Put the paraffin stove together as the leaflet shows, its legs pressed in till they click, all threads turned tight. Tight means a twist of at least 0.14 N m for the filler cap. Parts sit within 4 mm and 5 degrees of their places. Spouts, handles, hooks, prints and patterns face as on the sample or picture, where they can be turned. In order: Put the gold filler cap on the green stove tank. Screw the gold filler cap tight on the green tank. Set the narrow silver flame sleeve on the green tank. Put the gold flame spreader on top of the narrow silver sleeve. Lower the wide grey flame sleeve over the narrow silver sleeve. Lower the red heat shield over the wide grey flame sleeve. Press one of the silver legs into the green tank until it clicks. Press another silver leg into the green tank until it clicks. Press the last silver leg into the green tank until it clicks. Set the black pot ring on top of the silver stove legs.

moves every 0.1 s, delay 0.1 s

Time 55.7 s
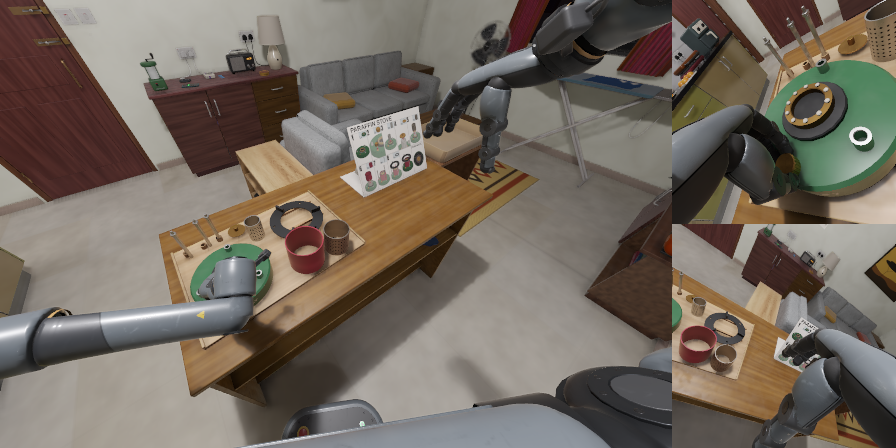C546 R545539333500600501463499593096t517487622i529606623m506607625r482607621e618538270 L425641316499600499589500455021t516473623i525436625m506436624r487459563e376564259

L501500500500554499500t504474491i499514495
L501500500500554499500e489463467
L501500500500555499500r500499497
L500500500500553499500
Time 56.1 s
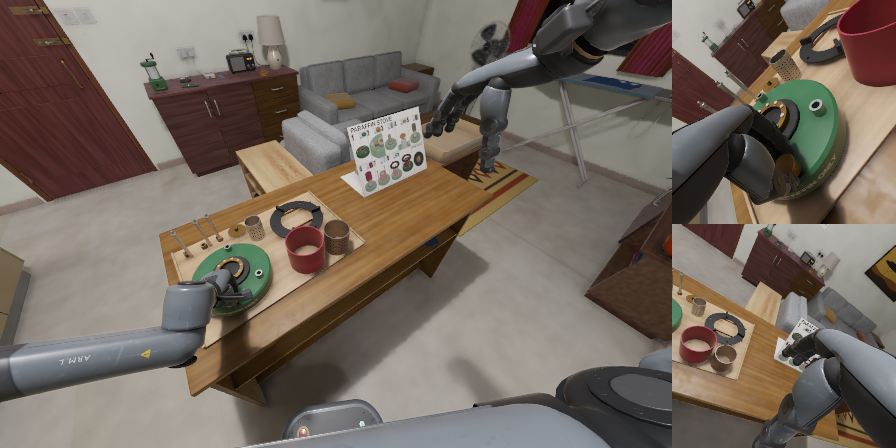C546 R545539333500600501463499593096t517487622i529606623m506607625r482607621e618538270 L426641316499600499527500404020t516473623i525436625m506437624r487459560e370549244

L500499500501545499500
L500500500500536499500
L500500500500531499500r500499499
L500499500500527500500
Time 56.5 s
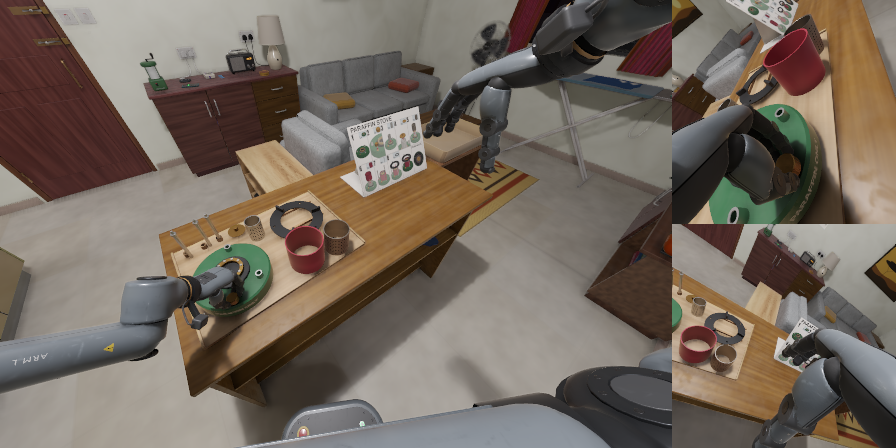C546 R545539333500600501463499593096t517487622i529606623m506607625r482607621e618538270 L426641316499600499459499409020t516473623i525436625m506437624r487458557e369541238

L500499500500518500500
L500499500500510500500
L500500500500508500500
L500500500500508500500
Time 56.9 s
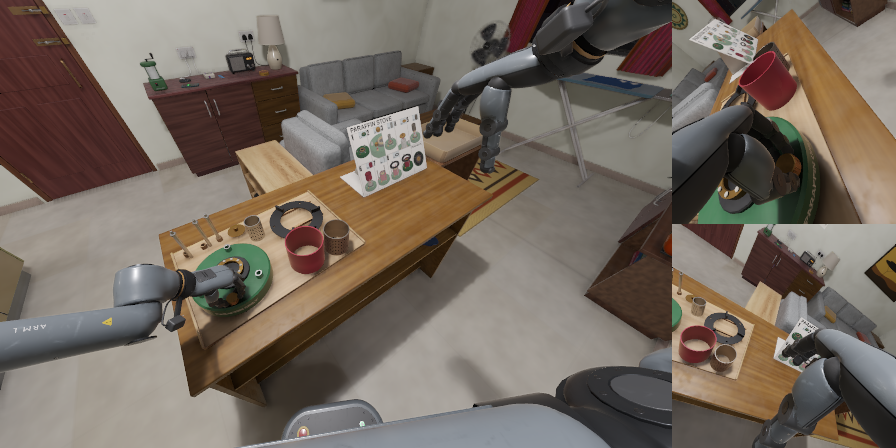C546 R545539333500600501463499593096t517487622i529606623m506607625r482607621e618538270 L426641316500600500435500424020t517473623i525436625m506437624r486457556e370535242

L501499500500508501500
L501500500500507501500
L500500500500507500500e505488512
L500500500500508500500e508485517
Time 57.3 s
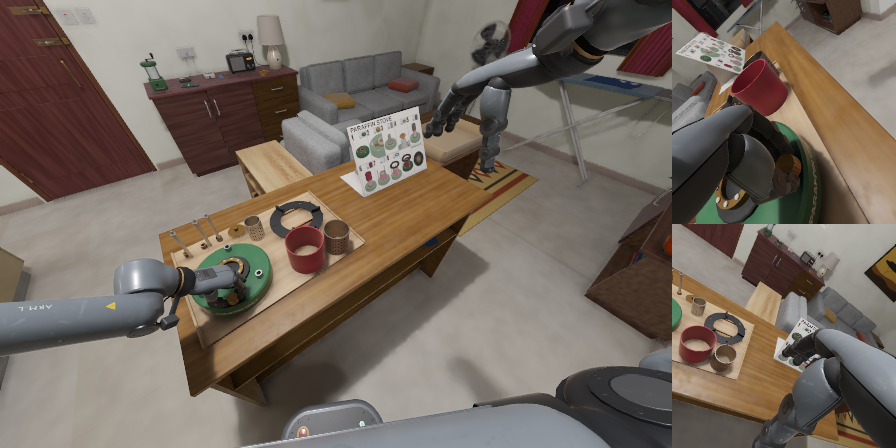C546 R545539333500600501463499593096t517487622i529606623m506607625r482607621e618538270 L426641316500600500426500433020t517473623i525436625m506437624r486457556e372531247

L500500500500508500500
L499500500500507501500e508487513
L499500500499507501500
L500500499499508500500
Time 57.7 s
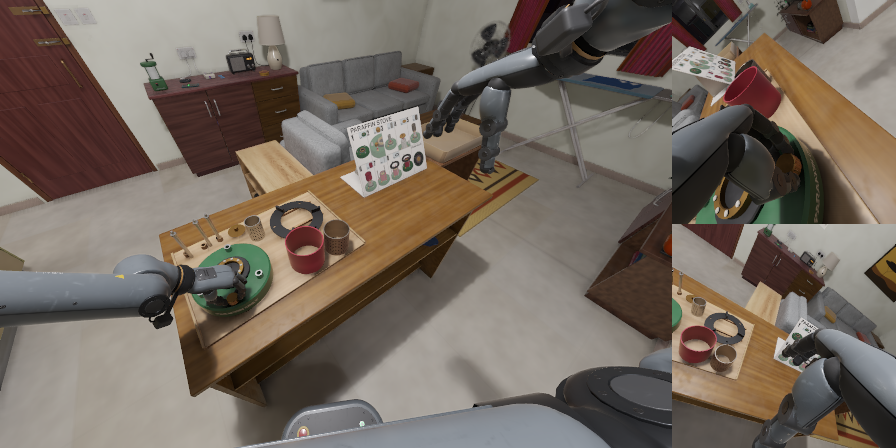C546 R545539333500600501463499593096t517487622i529606623m506607625r482607621e618538270 L425641316500600501419500441020t517473623i525436625m506437624r486457556e376524254

L499500499500508500500
L499500499500508500500
L499500499499518501500
L499500500499531501500
